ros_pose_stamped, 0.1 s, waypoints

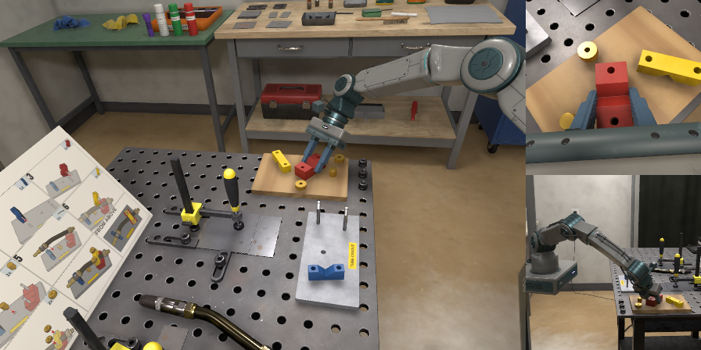R 669 -241 35, 25 61 -75, 93 -37 1, 40. Base. Camera 391 491 626, 40 -67 -62, -89 -46 -8
pose: {position: {x: 0.6691, y: -0.2412, z: 0.0347}, orientation: {x: -0.774, y: -0.527, z: -0.293, w: 0.195}}
gripper: {position: 0.0399}
base: {forward: 0.0000, left: 0.0000, turn_left: 0.000}

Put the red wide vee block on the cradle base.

pose: {position: {x: 0.6687, y: -0.2416, z: 0.0350}, orientation: {x: -0.775, y: -0.527, z: -0.290, w: 0.193}}
gripper: {position: 0.0000}
